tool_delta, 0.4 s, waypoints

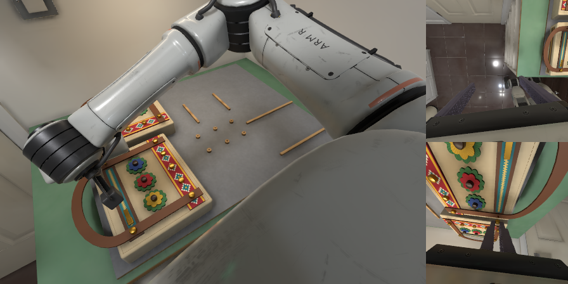R -269 386 300, -35 75 56, -84 0 -54, 13. L -430 241 -44, 0 100 0, 75 0 66, 128. Base. Head -41 48. Camera 488, 0 75 67, 100 0 0

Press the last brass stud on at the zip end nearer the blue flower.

R503500504500500500487 L500500500 B500500500 E500500
